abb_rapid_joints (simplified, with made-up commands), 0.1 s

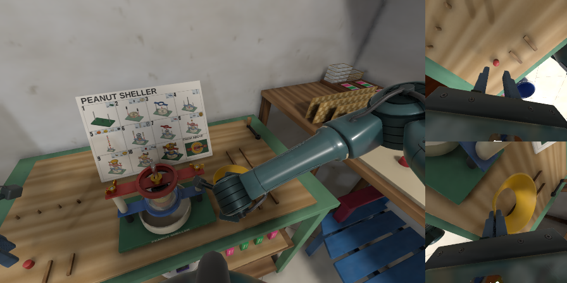R joints 94 15 -122 117 -131 78 35, 424 -58 74, 53 -10 -84, 83 -16 54, 3. L joints 90 105 -108 122 -100 75 -24, 267 460 90, 0 0 -100, -67 -74 0, 31. Torso joints 371. Base. Head 0 40. Camera 114 0 549, 77 0 -64, 0 -100 0
T_ROB_R: MoveAbsJ [94.3,15.3,-121.6,116.6,-130.9,77.5,35.0], v10, fine, tool0;
T_ROB_R: g_MoveTo 2.6;
T_ROB_L: MoveAbsJ [90.2,105.2,-108.3,122.4,-99.8,74.8,-23.9], v10, fine, tool0;
T_ROB_L: g_MoveTo 30.5;
Set_torso [371.2];
Set_base [0.0,0.0,0.0];
Set_head [0.0,40.0];

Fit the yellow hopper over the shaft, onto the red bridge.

T_ROB_R: MoveAbsJ [101.2,18.1,-118.4,121.6,-124.8,76.9,29.5], v300, fine, tool0;
T_ROB_R: g_MoveTo 4.7;
T_ROB_L: MoveAbsJ [90.3,105.3,-108.1,122.5,-99.8,75.0,-23.9], v40, fine, tool0;
Set_head [0.1,40.1];
